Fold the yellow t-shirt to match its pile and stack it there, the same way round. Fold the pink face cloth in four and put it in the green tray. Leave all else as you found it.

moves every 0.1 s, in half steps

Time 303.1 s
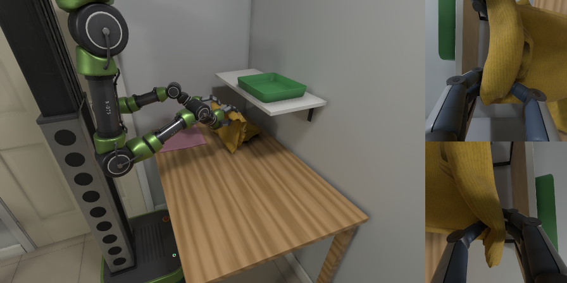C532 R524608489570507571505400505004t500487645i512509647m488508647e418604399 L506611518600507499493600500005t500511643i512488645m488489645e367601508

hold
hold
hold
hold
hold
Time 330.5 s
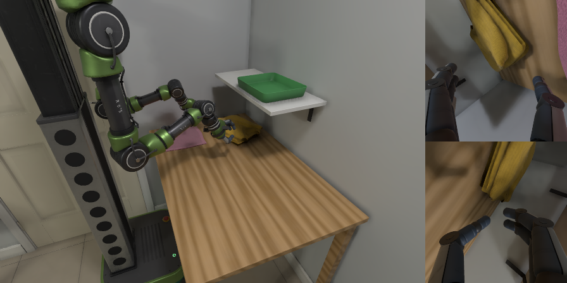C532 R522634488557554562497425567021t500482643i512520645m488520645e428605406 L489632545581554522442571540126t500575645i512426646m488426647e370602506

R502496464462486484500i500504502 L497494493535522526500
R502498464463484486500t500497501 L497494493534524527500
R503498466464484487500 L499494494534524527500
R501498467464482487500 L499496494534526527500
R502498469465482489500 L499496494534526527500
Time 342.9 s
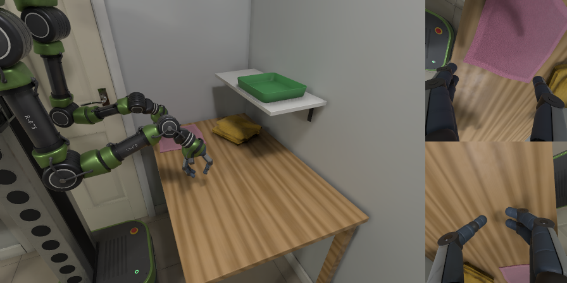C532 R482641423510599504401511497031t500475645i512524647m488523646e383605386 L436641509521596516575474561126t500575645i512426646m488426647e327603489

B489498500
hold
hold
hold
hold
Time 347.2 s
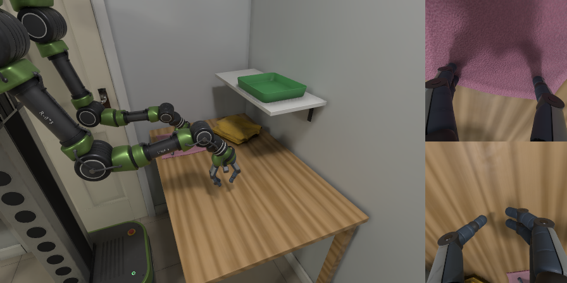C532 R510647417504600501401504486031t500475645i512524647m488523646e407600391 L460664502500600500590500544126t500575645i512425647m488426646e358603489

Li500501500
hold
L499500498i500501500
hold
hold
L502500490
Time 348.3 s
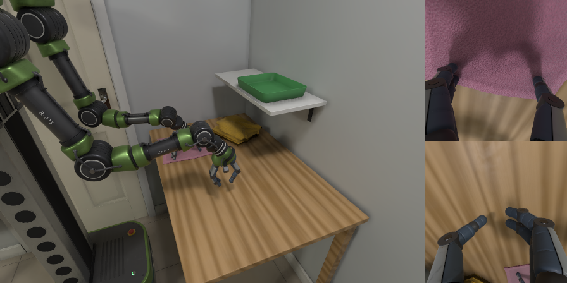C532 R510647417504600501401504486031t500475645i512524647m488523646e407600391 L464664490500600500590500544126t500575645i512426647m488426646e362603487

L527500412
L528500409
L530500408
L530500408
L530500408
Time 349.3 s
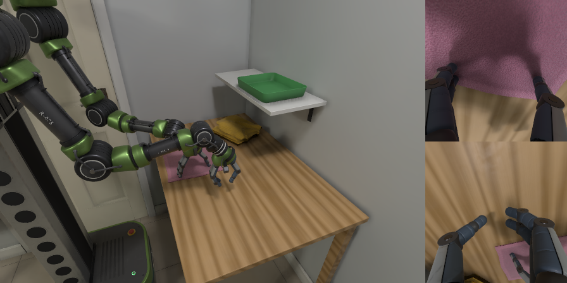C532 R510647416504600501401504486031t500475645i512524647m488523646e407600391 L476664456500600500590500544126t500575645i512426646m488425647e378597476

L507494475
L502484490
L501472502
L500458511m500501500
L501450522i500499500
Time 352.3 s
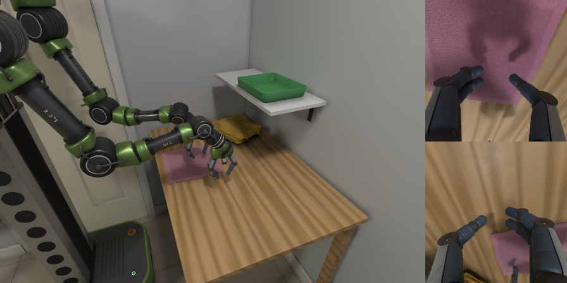C532 R508648430502600501402502481031t500475645i512524647m488523646e408599395 L480654476500600500590500543041t500530646i512471647m488472647e378597482

R491504534500498500500 L504500544t500497500i500503500m500503500
R491502534500498500500 L503500542t500490497i500508498m500508498
R493504534 L503500542t500479492i500516495m500516495
R494504536501496502500 L504500544t500495499i500504499m500504499
R494504536 L506498543t500509503i500494502m500494502
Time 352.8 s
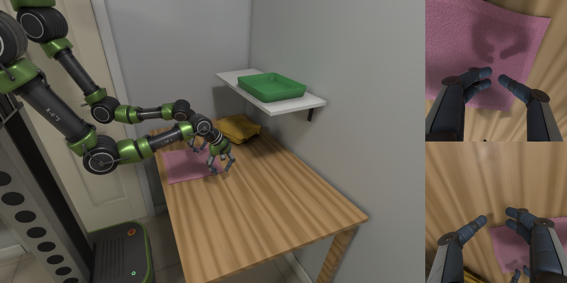C532 R506649437502600500402502480031t500475645i512524647m488523646e409599397 L481654485500600500590500543009t500511641i512485643m488486643e379597485

R494504536 L506498543
R493504534500498500500 L505498541
R493506534498498501500 L505500541
R493506534 L505500541
R494506536500498500500 L506500543
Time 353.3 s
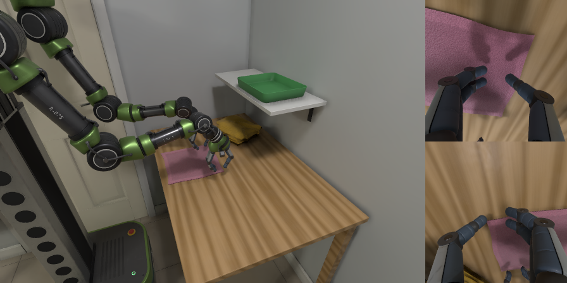C532 R505650444501600500403501478031t500475645i512524647m488523646e411598400 L483654494500600500590500543031t500525645i512476646m488477646e380597487

R493508534500498500500 L506500543
R494508536 L506500543502502499500
R494510536500498500500 L506502543
R494512536501498502500 L505502541
R495516537 L507502541
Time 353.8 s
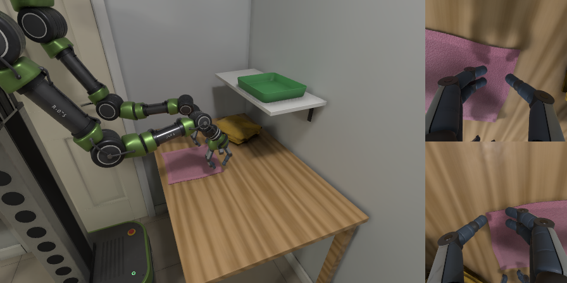C532 R504653451500600500403500476031t500475645i512524647m488523646e412596403 L484654503500600500591500543032t500525645i512476646m488477646e382596490

R495518537500498500500 L509502540
R497522534 L509510535
R496526530 L507518530
R499526522 L504522520
R498524516 L504522514
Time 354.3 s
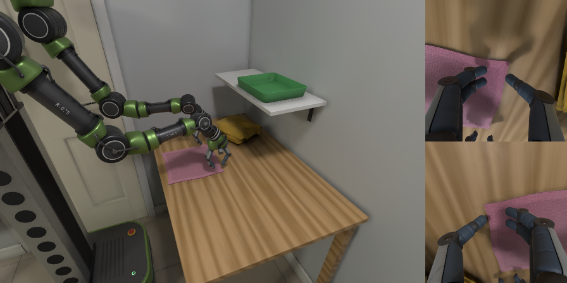C532 R504658458500600500403500476031t500475645i512524647m488523646e414595407 L486657510500600500591500542032t500525645i512476646m488477646e384595492

R500518509 L503520507
R498514505 L502516504
R498508501
hold
hold
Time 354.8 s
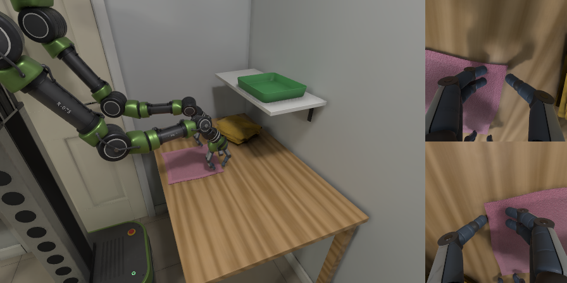C532 R504661460500600500403500476031t500475645i512524647m488523646e415594408 L487660511500600500591500542032t500525645i512476646m488477646e385594493

L497500499
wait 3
R497502499 L497502499
R497506499 L497506497
R496512500 L497510497
R496514500 L496514495
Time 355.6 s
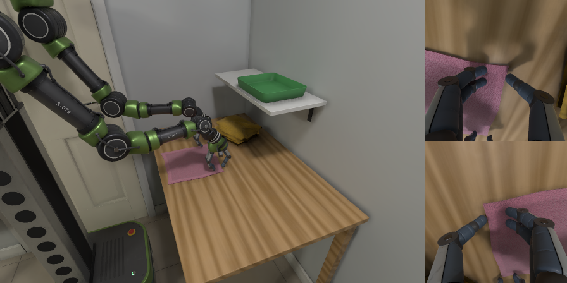C532 R504662459500600500403500476031t500475645i512524647m488523646e415594408 L486661511500600500591500542032t500525645i512476646m488477646e385594493

R496514500 L496514495
R497510499 L498512495
R497506499
hold
hold
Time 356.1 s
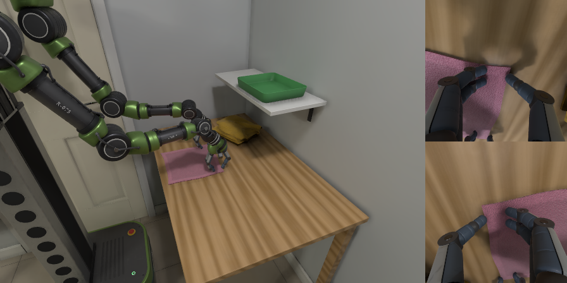C532 R504664459500600500403500476031t500475645i512524646m488523646e415594408 L486664510500600500591500542031t500525645i512476646m488477646e385594493

R495502498t500503500i500496500m500497500 L495500498t500496500i500504500m500504500
R492502497t500504500m500496500 L492502497
R489502496t500504500i500495500 Lt500495500i500505500m500504500
R489502496t500504500i500496500m500496500 L492500497t500495500i500505500m500504500
R490502498t500504500i500496500m500496500 L492500497t500495500i500504500m500504500
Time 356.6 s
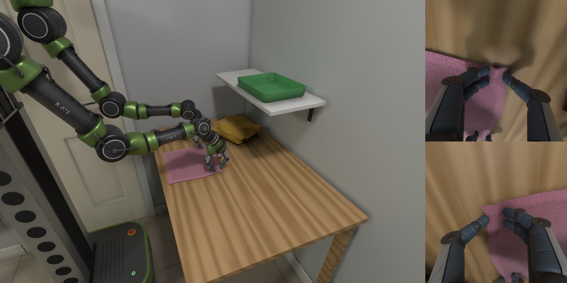C532 R502664459500600500403500476021t500480645i512518646m488518646e414595407 L485664510500600500591500542020t500519645i512482646m488482646e384595492

R492502497t500504500i500496500m500496500 L491500495t500495500i500504500m500504500
R492502497t500504501i500496501m500497501 L492500497t500495500i500504500m500504500
R492502497t500504501m500497501 L492500497t500495500i500504500m500504500
R489502496t500505500i500496501m500496501 L492500497t500495500i500504500
R489502496t500506499i500495500m500496500 L491500495t500495500i500504500m500504500
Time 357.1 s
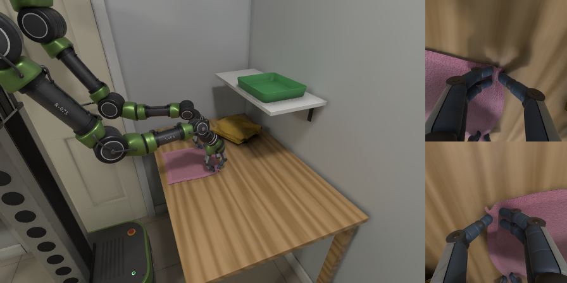C532 R501664459500600500403500476010t500486646i512513647m488512646e413595407 L484664509500600500591500542007t500512645i512487646m488487646e383596492

R489502496t500507499i500495500m500495500 L489500496t500495500i500504500
R489502496i500495500m500495500 L489500496t500495500i500504501m500503501
Rt500505500i500495500 Lt500494500i500504501m500503501
Rt500506500i500495500m500495500 Lt500494499i500505500m500504500
Rt500501499i500495500m500495500 Lt500498499i500506500m500506500
Rt500501499i500494500m500495500 Li500507499
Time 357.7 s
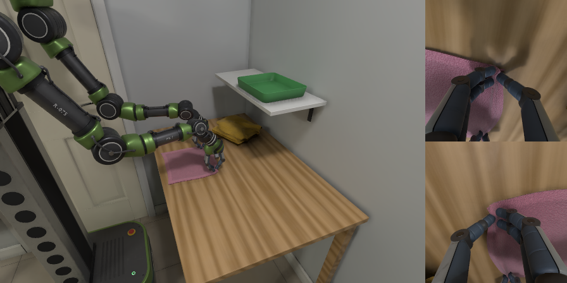C532 R500663458500600500403501476001t500489647i512508647m488507647e411596406 L483664508500600500591500542002t500509647i512491648m488490647e381596492

Ri500498499m500494499 Li500503499m500507499
Rt500510496i500494497m500494497 Lm500508499
Rt500526487i500482491m500483491 Lt500495498i500503499m500503499
Rt500537475i500472483m500473483 Lt500481490i500515493m500514493
Rt500539470i500468480m500470480 Lt500467479i500526486m500524485
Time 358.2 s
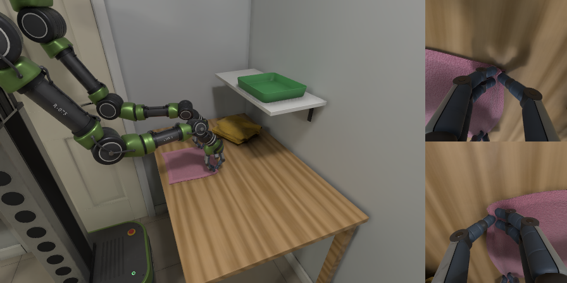C532 R499664458500600500403500476000t500490646i512506647m488504646e411596406 L482664508500600500591500542000t500510647i512494647m488493648e381596492

Ri500469480 Lt500459469i500532479m500532479
Rt500538472 Lt500461470i500531480
Ri500469481 Lt500462472
Lt500463472
R497500499 L497498499
R497494497 L497492499
R494486496501500497500 L495482498501500497500
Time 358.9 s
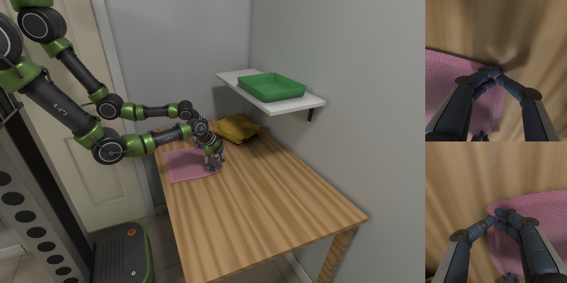C532 R499664458500600500403500476000t500491645i512506646m488504646e411596406 L482664508500600500591500542000t500508645i512497646m488495646e381596492

R489474496m500471481 L490474498
R485464496501500493500 L485464496504500494500
R480456494503500492500 L480456494503500492500
R474452492504500489500 L475452493504500489500
R472450491504500489500 L473452492504500489500
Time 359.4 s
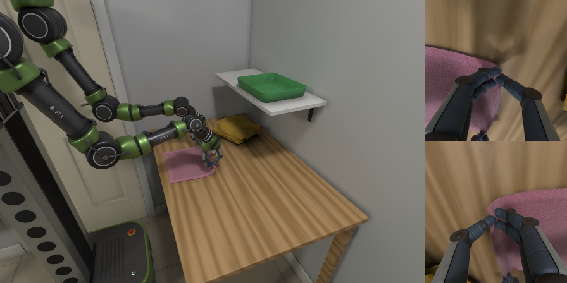C532 R497657458505600502403505476000t500491645i512506646m488504646e406599403 L480657507504600502590495542000t500508645i512497646m488495646e375599491

R470452491503500488500 L470452491506500489500
R467454490503500488500 L467454490506500489500
R465458489503500488500 L465456489506500489500
R462458488505500487500 L462458488506500489500m500530481
R459464485505500487500 L458462488505500487500
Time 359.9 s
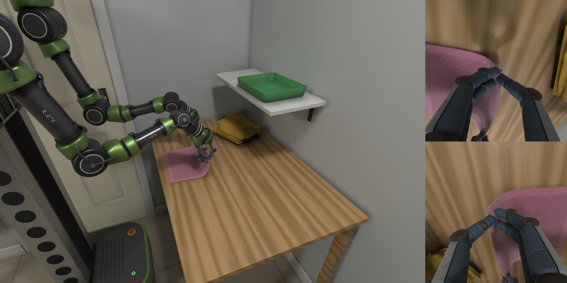C532 R490648456513599504404514476000t500491645i512506646m488504646e397602397 L474647506513599506590486542000t500508645i512497646m488495646e365602489

R454468485505500487500 L454468485507500486500
R452474484504500485500 L450474485506500484500
R449478483506500484500 L449478483509500485500
R447482484505500482500 L447482484506500484500
R446488482505500482500 L446488482508500483500
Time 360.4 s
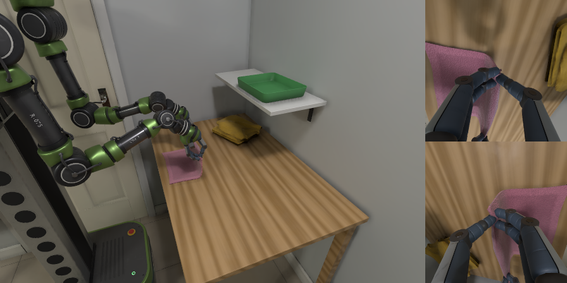C532 R481642453524597509406525477000t500491645i512506646m488504646e385604389 L464642502523597511588475541000t500508645i512498645m488495646e350605488

R446494482505500482500 L444494483508498483500
R446502482506500484500 L444502483508500483500i500528482
R444508483506500484500 L445508485506500484500
R446516482506500484500 L447516484506500484500
R447520484505500482500 L448520486507500486500
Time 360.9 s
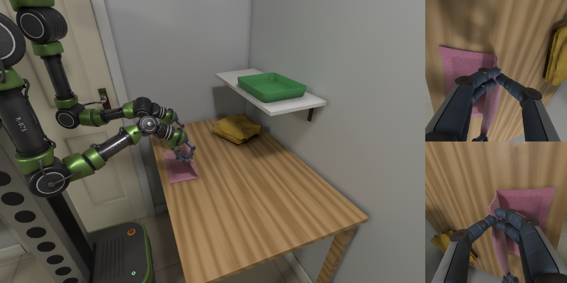C532 R470642449535593512410537478000t500491645i512505646m488504646e373605378 L453642499534593516584463539000t500508645i512498645m488495646e334605488

R450524485505500482500 L450524485509500485500
R452528486506500484500 L452528486509500485500
R455532487504500485500 L454532485506500484500
R457536486505500487500 L457536486505500487500
R459540487505500487500 L459540487505500487500
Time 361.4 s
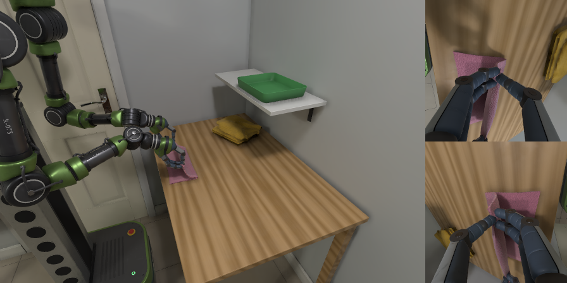C532 R461648446545588516415548480000t500491645i512505646m488504646e366603368 L444648496543588520580452537000t500508645i512498645m488495646e321602491

R464540487505500487500 L466540491506500489500
R472538491503500488500 L470538491506500489500
R479532492502500490500 L478530494504500489500
R485524496 L484524494
R489518496500500496500 L490516498502500495500
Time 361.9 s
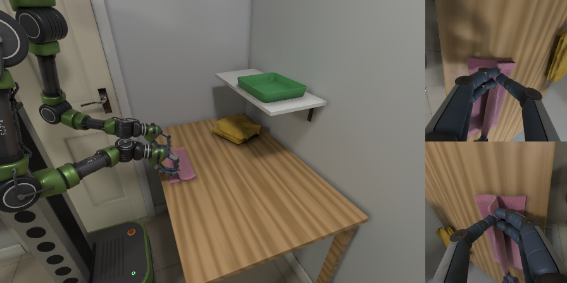C532 R456656445552584518419555481000t500491645i512505646m488503646e364601362 L439655495550583523576445535000t500508645i512498645m488495646e315601494

R495508498501500497500 L495510498
hold
R499500498
hold
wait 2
R497502499 L497502499
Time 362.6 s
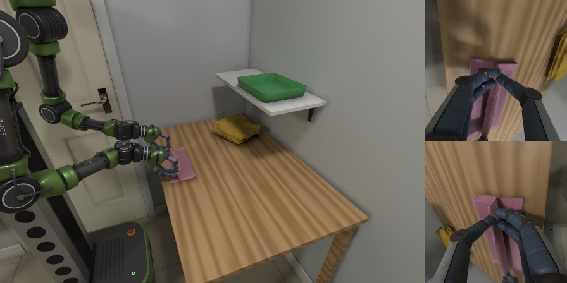C532 R455657444553583518419556481000t500491645i512505646m488503646e364601362 L438656494551583524575444535000t500508645i512498645m488495646e315601494

R495504498501500497500 L496504500501500497500
R493508499502500495500 L493508499502500495500
R490512498503500492500 L489512500504500494500
R488514499503500492500 L488514499504500494500
R488514499503500492500 L488514499503500492500
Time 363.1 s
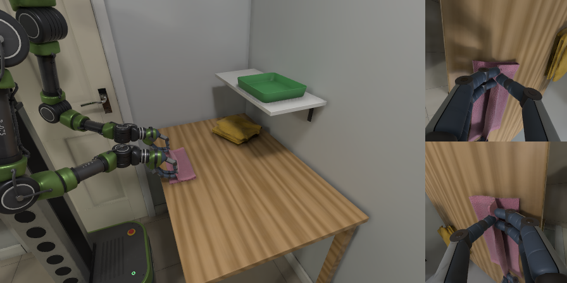C532 R454659444556581519421559482000t500491645i512505646m488503646e364601361 L437659494553581525573441534000t500508645i512498645m488495646e314600495

R491512500 L490512498
R493508499502500495500 L493510499502500495500
R496506500 L496506500
hold
hold
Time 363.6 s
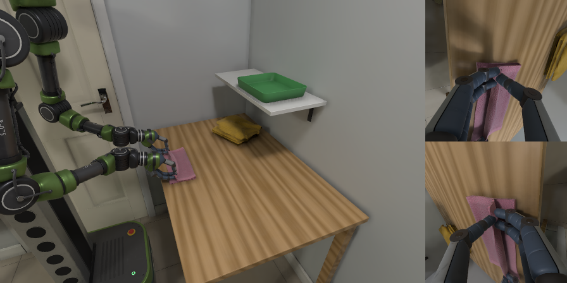C532 R453661444558579520423561483000t500491645i512505646m488503646e364601360 L436660494556579526572439533000t500508645i512498645m488495646e313600496

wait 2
R499496498t500534475i500473484m500475484 L500496500t500466475i500525484m500527483
R500494500499500503500t500516489i500491494m500492494 L500494500499500503500t500485489i500507494m500509493
R502492499t500490499i500514500m500516500 L500492500t500511499i500483500m500486500
R502492499498500505500t500478500i500524501m500526501 L500492500499498503500t500523501i500476501m500476501
Rt500475502i500526502m500528502 L501492502499498503500t500526502i500471502m500473502
